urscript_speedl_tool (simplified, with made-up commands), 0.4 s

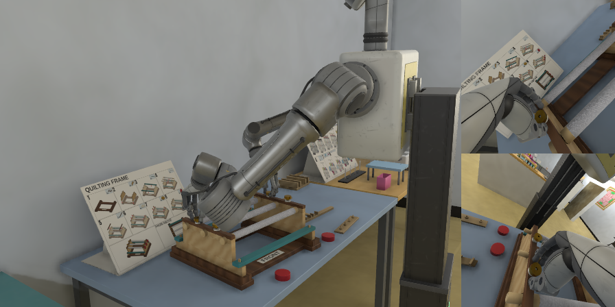R 139 559 1742, -1 100 0, 47 0 -89, 31, tips 15 27 134, 26 74 135, 7 74 135, -11 43 71. L -130 557 1474, 2 100 0, 56 -1 -83, 31, tips 15 -28 134, 26 -75 136, 7 -74 135, -11 -44 71. Base. Camera 739, -1 22 98, 100 3 0

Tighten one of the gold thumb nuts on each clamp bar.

right: speedl(in_tool([0.001, 0.000, 0.002, 0.01, -0.01, -1.62]), a=5)
right: rq_move(179)
right: set_thumb([0.000, 0.000, 0.000])
right: set_index([0.000, 0.000, 0.000])
right: set_middle([0.000, 0.000, 0.000])
right: set_ring([0.000, 0.000, 0.000])
left: speedl(in_tool([-0.001, 0.000, -0.001, 0.01, 0.01, -0.97]), a=5)
left: rq_move(181)
left: set_thumb([0.000, 0.000, 0.000])
left: set_index([0.000, 0.000, 0.000])
left: set_middle([0.000, 0.000, 0.000])
left: set_ring([0.000, 0.000, 0.000])
set_base([0.000, 0.000, 0.000])
